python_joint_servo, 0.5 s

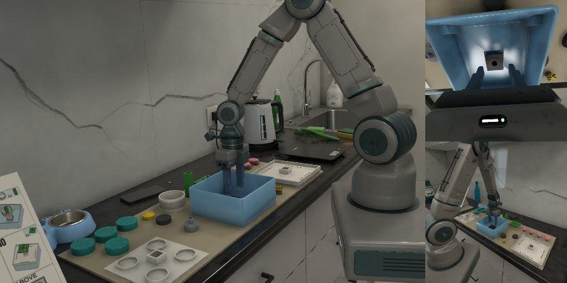R joints 35 26 20 125 -15 32 21, 447 -122 81, 1 1 -100, -42 -91 -2, 54. Torso joints 554. Base. Camera 260 975 506, 21 -95 -25, -98 -20 -7
arm.servo_j([0.613, 0.450, 0.348, 2.174, -0.257, 0.550, 0.360])
arm.gripper.move(0.054)
torso.move(0.554)
base.move(0.000, 0.000, 0.000)

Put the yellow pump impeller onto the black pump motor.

arm.servo_j([0.856, 0.293, 0.366, 2.257, -0.166, 0.621, 0.070])
arm.gripper.move(0.043)
